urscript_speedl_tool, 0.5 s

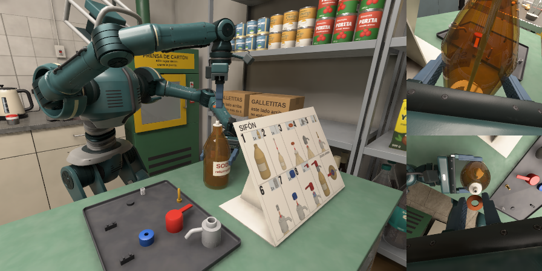R 52 94 660, 0 100 1, -12 1 -99, 27. L 47 284 654, -39 25 -88, -91 1 41, 92. Base. Camera 382, 0 29 96, 100 -1 0

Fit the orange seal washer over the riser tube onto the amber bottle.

speedl(in_tool([0.002, 0.001, 0.074, -0.02, 0.02, 0.00]), a=5) # right
rq_move(255) # right
speedl(in_tool([0.000, 0.000, 0.000, 0.00, 0.00, 0.00]), a=5) # left
rq_move(64) # left
set_base([0.000, 0.000, 0.000])
